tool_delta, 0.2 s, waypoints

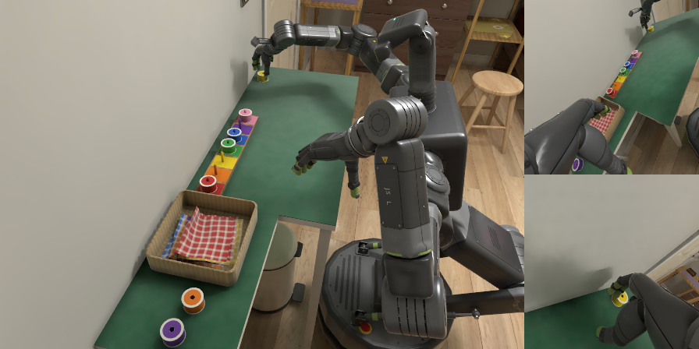R -8 686 1375, -11 99 3, -44 -8 89, 61, tips 15 9 124, 24 85 125, 7 85 125, -10 40 66, -22 39 59. L 134 514 563, 0 100 0, 72 0 -70, 96, tips 15 12 123, 21 -106 124, 4 -106 125, -13 -107 122, -28 -104 102. Base. Camera 1598, 0 67 75, 100 1 0

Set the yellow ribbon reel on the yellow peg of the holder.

R458564508498502515499t500500500i500500500m500500500r500500499l500500500 L499501500 B500500500
